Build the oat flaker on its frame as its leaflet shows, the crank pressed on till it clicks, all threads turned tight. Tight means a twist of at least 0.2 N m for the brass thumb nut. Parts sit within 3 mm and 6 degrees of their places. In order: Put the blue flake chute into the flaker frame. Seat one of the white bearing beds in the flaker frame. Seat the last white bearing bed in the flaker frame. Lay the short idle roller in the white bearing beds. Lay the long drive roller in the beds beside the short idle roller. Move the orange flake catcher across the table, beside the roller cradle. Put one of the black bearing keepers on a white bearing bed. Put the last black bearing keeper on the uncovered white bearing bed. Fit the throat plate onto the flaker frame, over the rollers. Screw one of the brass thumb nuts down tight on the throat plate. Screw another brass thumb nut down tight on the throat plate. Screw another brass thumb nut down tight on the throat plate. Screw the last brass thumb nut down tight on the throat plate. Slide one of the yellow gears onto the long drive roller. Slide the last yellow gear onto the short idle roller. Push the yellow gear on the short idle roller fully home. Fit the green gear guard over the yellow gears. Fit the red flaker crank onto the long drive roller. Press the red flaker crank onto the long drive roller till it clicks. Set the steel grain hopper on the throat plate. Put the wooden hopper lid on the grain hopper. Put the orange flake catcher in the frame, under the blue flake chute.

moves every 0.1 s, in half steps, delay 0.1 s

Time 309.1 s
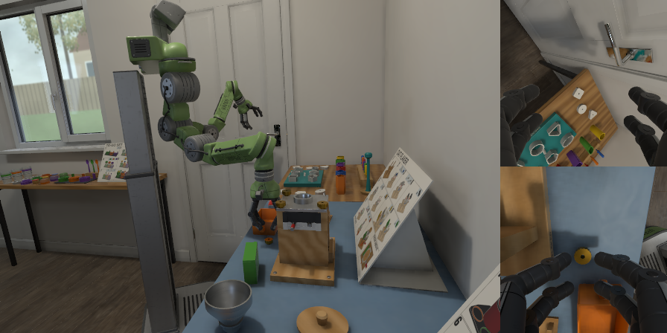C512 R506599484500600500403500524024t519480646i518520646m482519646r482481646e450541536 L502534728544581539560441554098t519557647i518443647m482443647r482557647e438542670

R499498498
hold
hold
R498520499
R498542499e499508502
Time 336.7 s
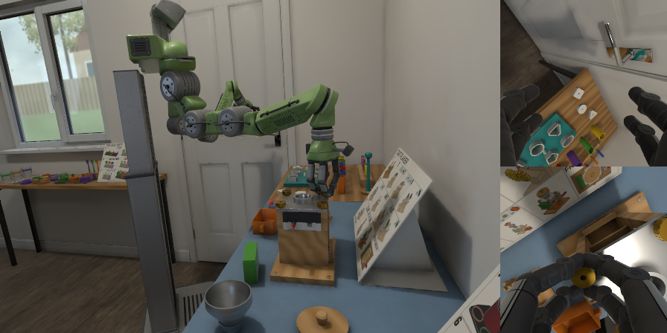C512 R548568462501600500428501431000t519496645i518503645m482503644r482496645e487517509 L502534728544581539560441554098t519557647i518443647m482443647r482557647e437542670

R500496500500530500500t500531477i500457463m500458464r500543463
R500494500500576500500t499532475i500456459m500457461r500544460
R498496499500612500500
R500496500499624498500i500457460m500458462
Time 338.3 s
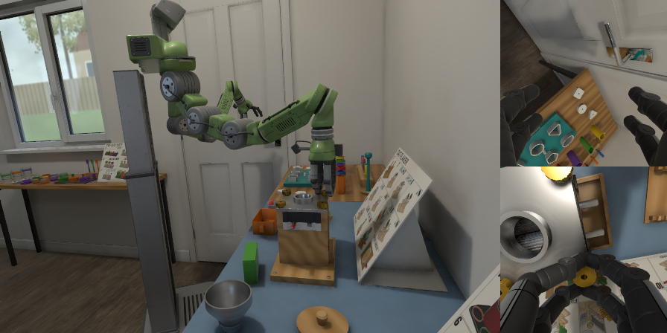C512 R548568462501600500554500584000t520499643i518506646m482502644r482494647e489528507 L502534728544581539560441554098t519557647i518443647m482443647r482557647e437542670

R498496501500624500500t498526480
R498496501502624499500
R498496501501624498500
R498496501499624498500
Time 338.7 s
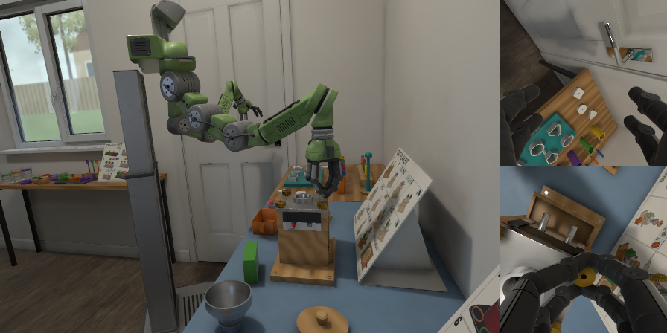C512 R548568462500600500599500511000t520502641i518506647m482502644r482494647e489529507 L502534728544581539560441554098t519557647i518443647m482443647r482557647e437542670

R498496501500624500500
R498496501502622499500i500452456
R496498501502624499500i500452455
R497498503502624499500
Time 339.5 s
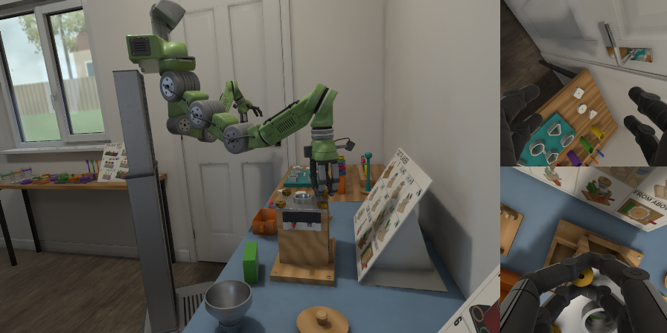C512 R547568462501600500514500401000t520502641i518507648m482502644r482494647e490531507 L502534728544581539560441554098t519557647i518443647m482443647r482557647e437542670

Rt499520487i500457466m500464473r500540468
R499498502500500500500t499516490i500461471m500468477r500536473
R499498502500504500500t499500499i500481487m500488492r500517488
R499498504500480500500t499480504i500507497m500513501r500491498
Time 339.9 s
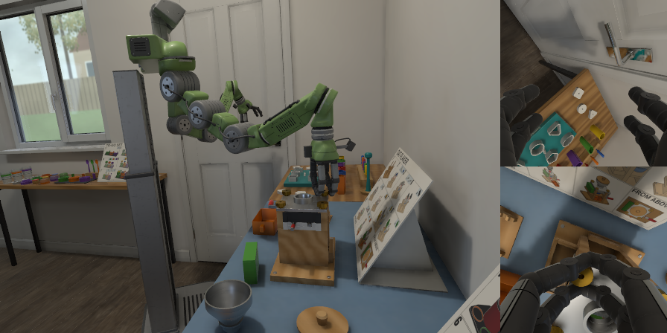C512 R548568461501600500512500401000t520502641i518508648m482502644r482493647e490531506 L502534728544581539560441554098t519557647i518443647m482443647r482557647e437542670

R499498504499432498500t499473505i500517499m500523503r500481500
R499498504498396499500i500517500
R497496503498384501500r500485502
R496496501498382501500r500494501
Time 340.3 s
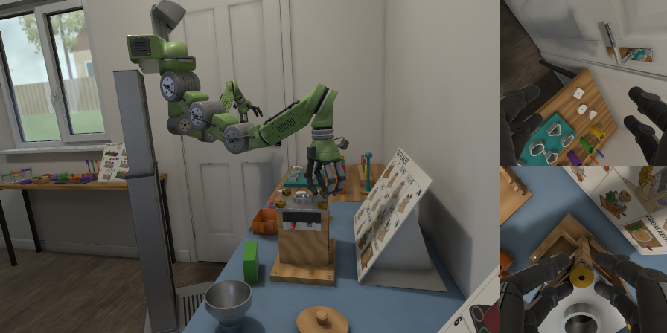C512 R548568462501600499559499419030t519476646i518522647m482522646r482478646e490531507 L502534728544581539560441554098t519557647i518443647m482443647r482557647e437542670

R496498501500382500500r500498500
R496498501500384500500
R496498501498384501500
R496498501498382501500
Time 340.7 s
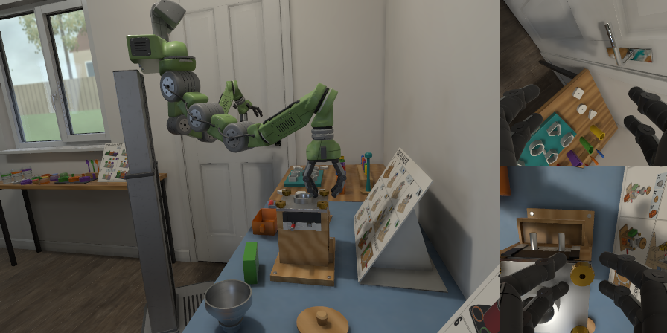C512 R548568462501600500600499490035t519474646i518525647m482525647r482474647e489530507 L502534728544581539560441554098t519557647i518443647m482443647r482557647e437542670

R499498502500382500500
R499496502500384500500
R496496501498384501500
R496498501498384501500
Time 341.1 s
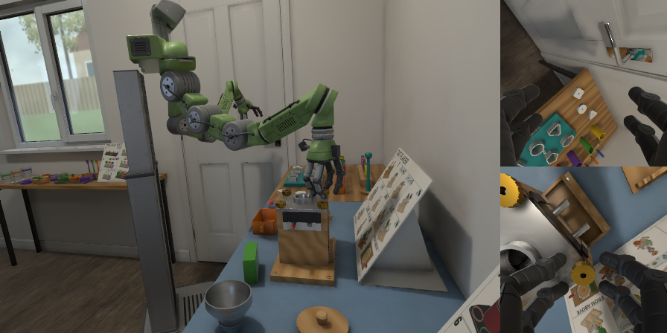C512 R548568462501600500574499568035t519474646i518526647m482525647r482474646e489528507 L502534728544581539560441554098t519557647i518443647m482443647r482557647e437542670

R498498501500384500500
R499498502500382500500
R497498503498384499500
R497498503498384499500
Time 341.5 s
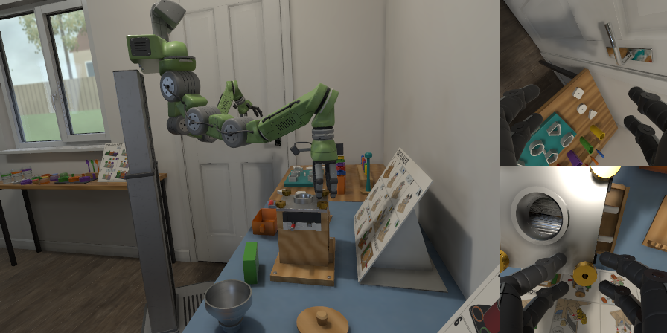C512 R548568462501600500499500600035t519474646i518526647m482525647r482474646e489526507 L502534728544581539560441554098t519557647i518443647m482443647r482557647e437542670

R496498501498384501500
R499496502498382501500
R499498504498382501500i500493499
R494498502498382501500i500488498
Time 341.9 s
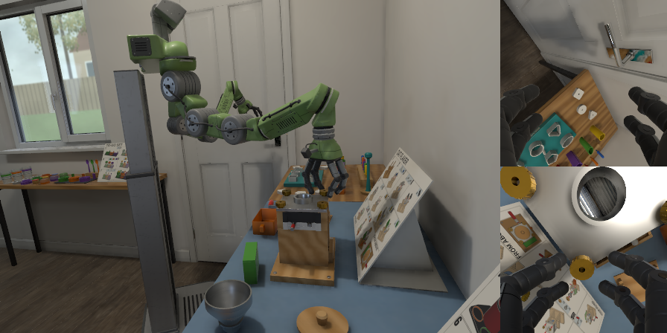C512 R549568465501600501425500566046t519474646i518537648m482525647r482474646e488524509 L502535729543581539560442554098t519557647i518443647m482443647r482557647e437542670

R486498495496382499500i500483497
R479498485496380499500t500504500i500490498m500495500r500505500
R474498472493376498500i500486498
R479500458491398498500t500504500m500494500
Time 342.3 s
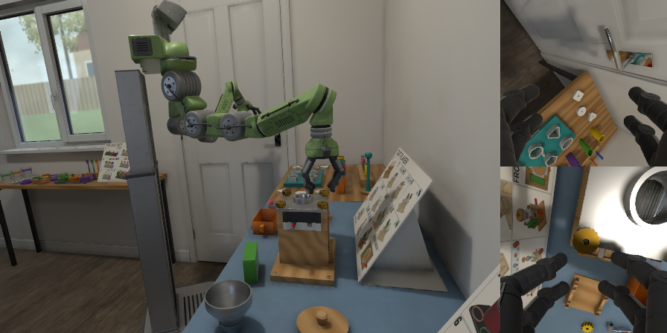C512 R548567471500600501400500492042t519476646i518534648m482523647r482476646e487522512 L501535731544581539560442555098t519557647i518443647m482443647r482557647e437542670

R492512486500444500500t500504500i500488499m500495499r500505500
Rt500501500i500489500m500496500r500505500
Ri500495500
Ri500496500
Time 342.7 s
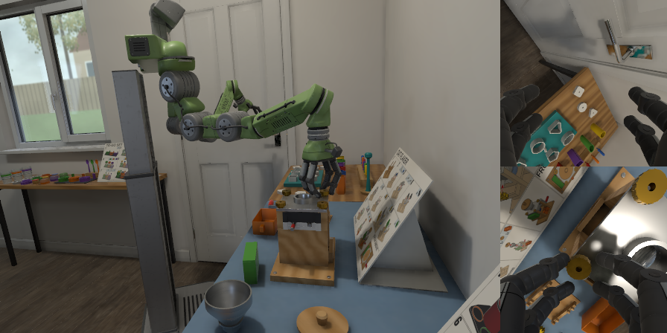C512 R546568464501600500409501458026t519478647i518520646m482518646r482482646e485521511 L503534726544581539561441554098t519557647i518443647m482443647r482557647e437541669

Rt500507498i500494498m500493498r500507498
Rt500520492i500476489m500475488r500524488
Rt500531484i500459475m500460474r500539475
Rt500529485i500459474m500467477
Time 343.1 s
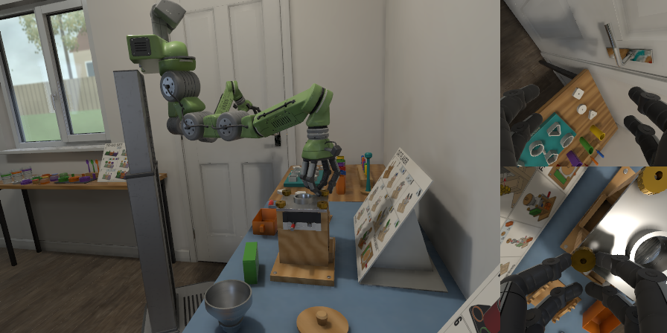C512 R546568466501600500409501458020t519482645i518518646m482505642r482494642e485521512 L502534728544581539560441554098t519557647i518443647m482443647r482557647e437542670

Rt500527487i500462478m500474483r500526484
R502496499500524500500t500525488i500464480m500476485r500524486
R509496502500564500500t500524489i500465482m500477487r500523487
R513496501500594500500t500523490i500466483m500478488r500522488
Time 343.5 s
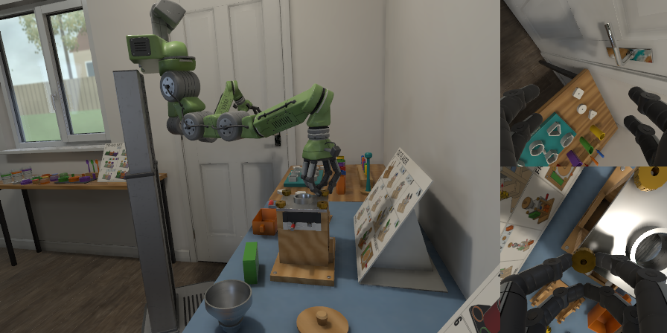C512 R546568466501600500405501469019t518483645i518518645m482505642r482495641e485521512 L502534728544581539560441554098t519557647i518443647m482443647r482557647e437542670

R514496498500604500500t500522491i500468484m500480489r500520489
R514498496500606500500t500519491i500470485m500482489r500518490
R513498493500606500500t500517493i500473488m500485492r500514493
R512498491500606500500t500513495i500477491m500489495r500511495
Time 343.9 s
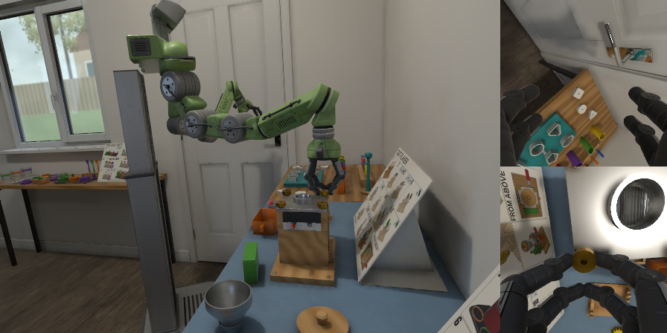C512 R550568466500600500409500541019t518483646i518518646m482505642r482495642e488523511 L502534728544581539560441554098t519557647i518443647m482443647r482557647e437542670

R510498489500606500500t500512495i500480492m500492496r500508496
R507498488499606498500t500510496i500482493m500494497r500506497
R504498484499606498500t500508497i500484494m500496498r500504498
R502498485500606500500t500507498i500486495m500497499r500503499
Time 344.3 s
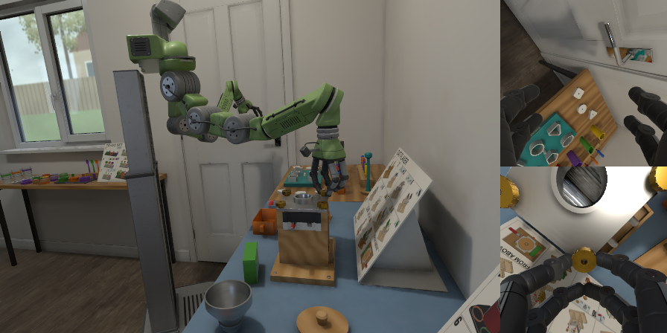C512 R552568464501600500462501593020t518483646i518519646m482506643r482494643e491523509 L502534728544581539560441554098t519557647i518443647m482443647r482557647e437542670

R498498484502606499500r500503499
R496498485501604498500
R492498486500604500500t500507498i499488496m500498499r500502500
R490498486500606500500t500506498i499489497m500499500r500501500
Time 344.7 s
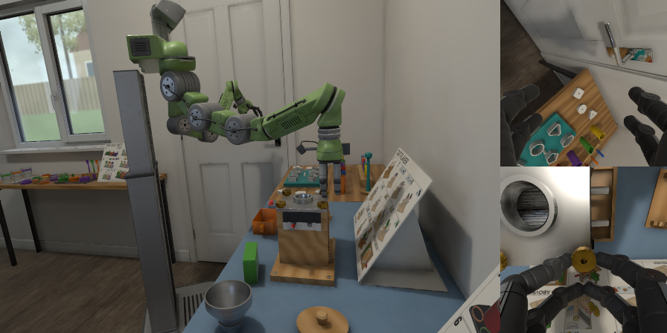C512 R552568460501600500536500593021t518482646i518519646m482506643r482493643e492524506 L502534728544581539560441554098t519557647i518443647m482443647r482557647e437542670

R488498487500606500500t500505498i499491497m500501500r500499500
R492498494500558500500t500503499i500495499
R501498504500472500500t500501500i500499500m500499500r500501500
R507498513499406498500t500499500i500501500m500500499r500499500
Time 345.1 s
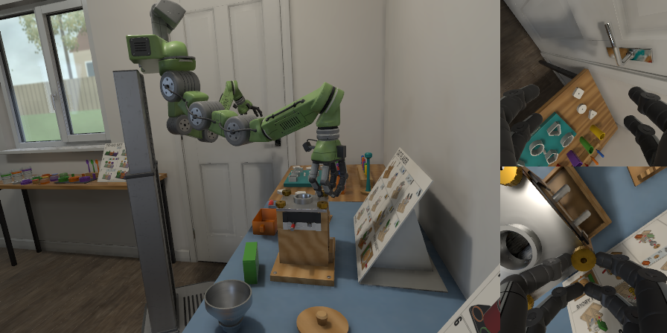C512 R550568458500600500578500563022t518482646i518520647m482508644r482492643e491524505 L502534728544581539560441554098t519557647i518443647m482443647r482557647e437542670

R507498517499384498500t500498500i500501500m500501500
R502498516498406501500t500498500i500502500m500502500r500498500
R500496508498452501500t500497500i500502499m500503500r500497500
R497498505500486500500t500496500i500505500m500512502r500489502
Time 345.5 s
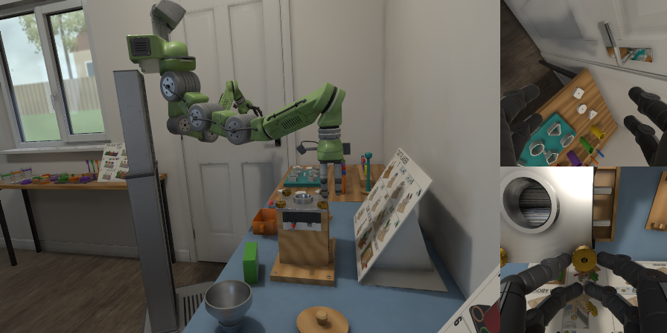C512 R552568461501600500520500598026t518480647i518522647m482508643r482491644e492524506 L502534728544581539560441554098t519557647i518443647m482443647r482557647e437542670

Rt500497500i500503500m500513502r500488502
Ri500501500m500511502r500489502
Rt500505500i500495500m500500502r500500502
R497498503m500498501r500502501
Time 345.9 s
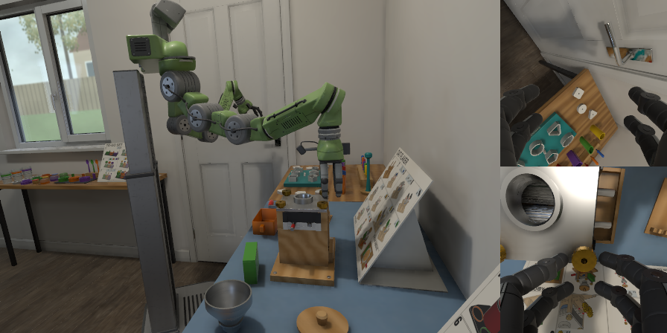C512 R552568461501600500518500598033t518476647i518525647m482521646r482480646e492524506 L502534728544581539560441554098t519557647i518443647m482443647r482557647e437542670

R495498503t500510500i500490500m500491501r500505501
Rt500505500i500495500m500495500r500505500
Rt500499500i500499500m500495500r500505500
R497498503t500508497i500488496m500492497r500509497
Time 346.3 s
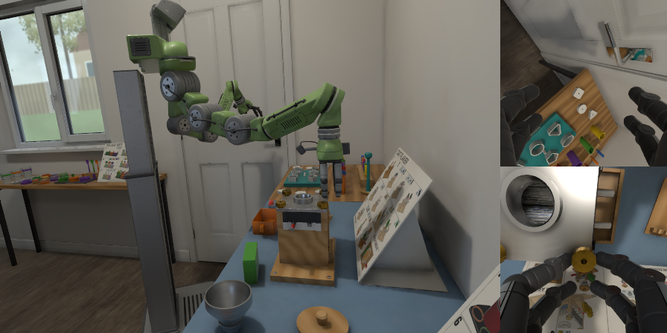C512 R552568461501600500518500598022t518482647i518520648m482514647r482485647e492524507 L502534728544581539560441554098t519557647i518443647m482443647r482557647e437542670

Rt500522490i500470485m500474486r500526486
Rt500533482i500456472m500461473r500538473
R496496501500504500500t500536478i500453467m500465472r500535473
R496496501500512500500m500466474
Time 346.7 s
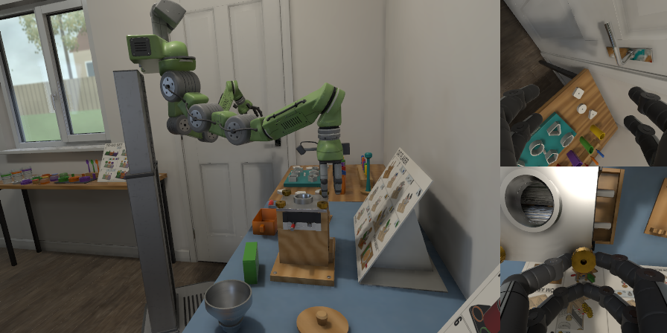C512 R552568461501600500518500598019t518483646i518518646m482504642r482495642e492524507 L502534728544581539560441554098t519557647i518443647m482443647r482557647e437542670

R496496499500522500500r500534475
R495496497500534500500i500453468
R495496497500540500500t501534480
R495496497500542500500
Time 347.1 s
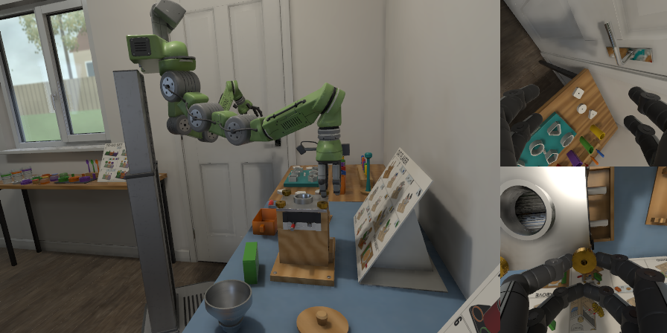C512 R552568460500600500536500593018t517484646i518518646m482504642r482495642e492524506 L502534728544581539560441554098t519557647i518443647m482443647r482557647e437542670

R495496497500542500500
R493496498500542500500
R494496500499534498500
R496496501
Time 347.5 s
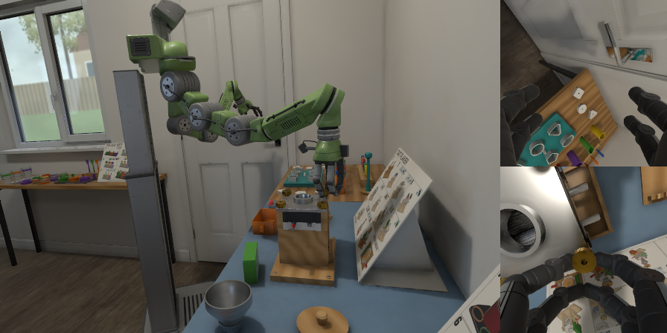C512 R551568459501600500561500579018t518484646i518518646m482504642r482495642e491524506 L502534728544581539560441554098t519557647i518443647m482443647r482557647e437542670

R497496503500506500500
R499496502
hold
hold
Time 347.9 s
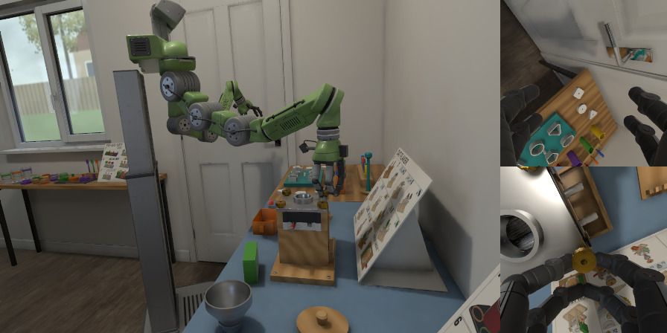C512 R551568459501600500565500576018t518484646i518518646m482504642r482495642e491525505 L502534728544581539560441554098t519557647i518443647m482443647r482557647e437542670

R496496499500524500500
R493496498500544500500
R494496500500536500500
R496496501
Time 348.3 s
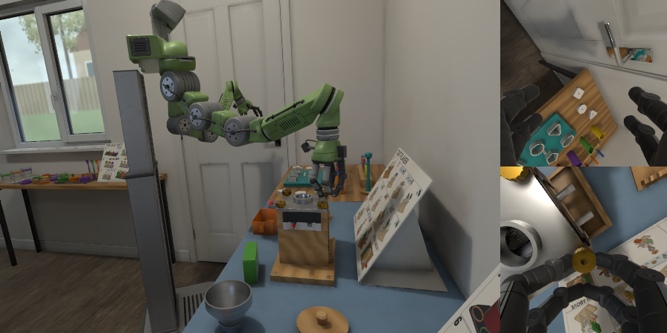C512 R550568459501600500577500563018t517484646i518518646m482504642r482495642e491525505 L502534728544581539560441554098t519557647i518443647m482443647r482557647e437542670

hold
hold
R494496502500526500500
R492496500500544500500
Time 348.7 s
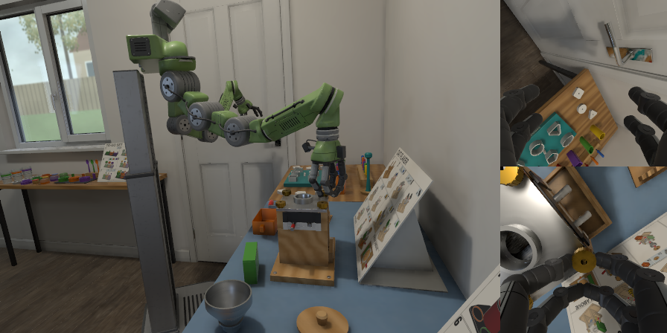C512 R550568458500600500580500561018t517484646i518518646m482504642r482495642e491525505 L502534728544581539560441554098t519557647i518443647m482443647r482557647e437542670

R494496500500536500500
hold
hold
hold
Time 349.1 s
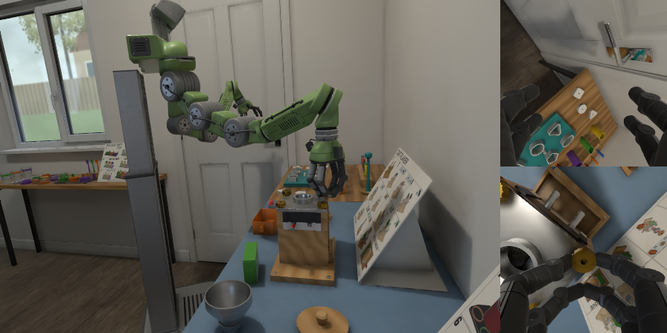C512 R549568458500600500590500544018t517484646i518518646m482504642r482495642e491525505 L502534728544581539560441554098t519557647i518443647m482443647r482557647e437542670

R494496502499526498500i499452467
R492496500499546498500i499453467
R492496500500538500500i499453467
Ri499452467
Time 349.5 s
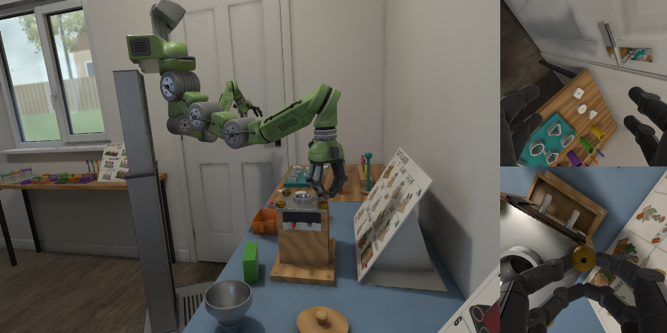C512 R549568457501600499596499527018t517484646i518517646m482504642r482495642e490526505 L502534728544581539560441554098t519557647i518443647m482443647r482557647e437542670

Ri499453468
Ri498453468
Rt501527486i499462478m500473482r500527482
Rt501510496i499486495m500490495r500510495
Rt500499500i500500501m500500501r500500501
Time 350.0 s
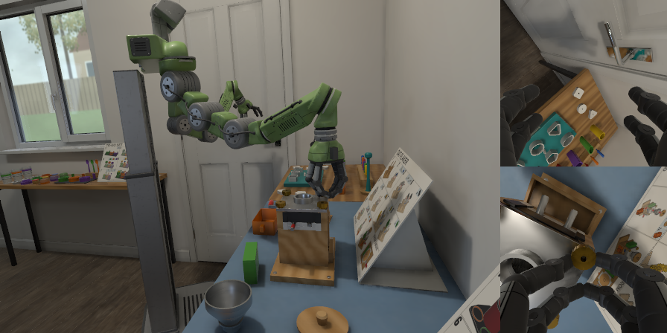C512 R549568457501600499597500524018t517484646i518518646m482504642r482495642e490526505 L502534728544581539560441554098t519557647i518443647m482443647r482557647e437542670

Rt500499500i500501500m500501500r500499500
Rt500499500i500501500m500501500r500499500
Rt500499499i500501499m500501499r500499499
Rt501497499i500503499m500506500r500494500
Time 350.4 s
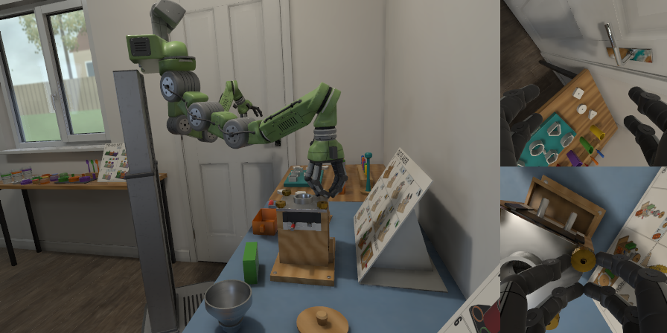C512 R549568458501600499597499523024t517481647i518520647m482507643r482492643e490526505 L502534728544581539560441554098t519557647i518443647m482443647r482557647e437542670

Rt501496499i500504499m500511502r500490502
Rt501496500i500503500m500512503r500489503
Rt501499501i500500501m500510503r500491503
R496496501t501498501i500502501m500509502r500491502
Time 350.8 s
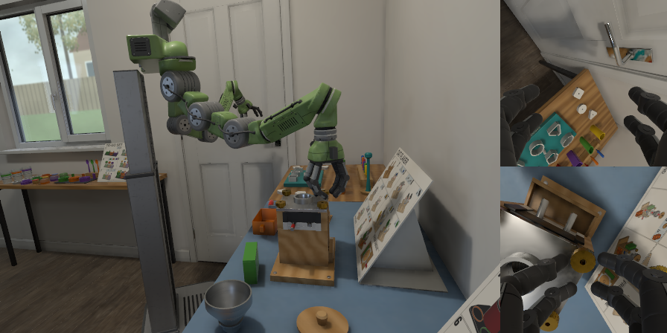C512 R549568458501600499597500523031t518476646i518524646m482517645r482483645e490526505 L502534728544581539560441554098t519557647i518443647m482443647r482557647e437542670

R497488503
R499478502t500499500
R498464501
R496452501m500501500
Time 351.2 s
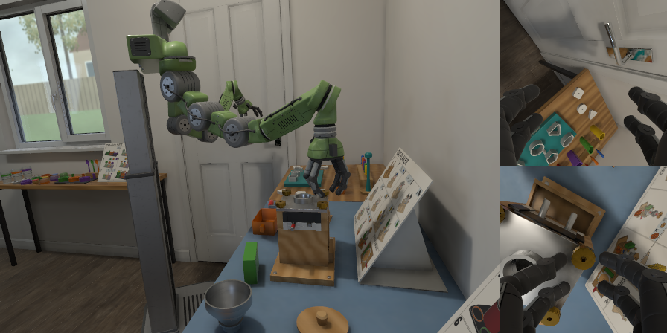C512 R549565458501600500597500523034t519475647i518525647m482524646r482476646e490526505 L502534728544581539560441554098t519557647i518443647m482443647r482557647e437542670

R496458501
R497470503
hold
hold
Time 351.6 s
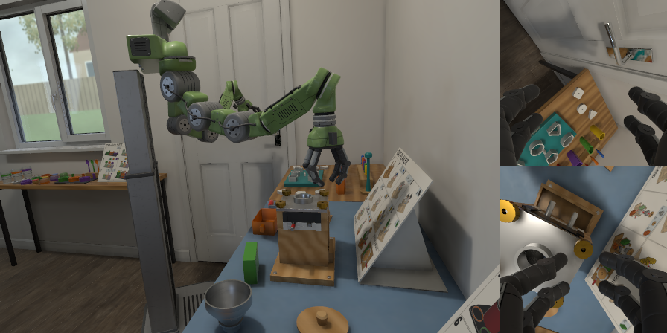C512 R548558458501600499597499523034t519475647i518525647m482525647r482476646e491522504 L502534728544581539560441554098t519557647i518443647m482443647r482557647e437542670

hold
hold
R496496501
R495496503
hold
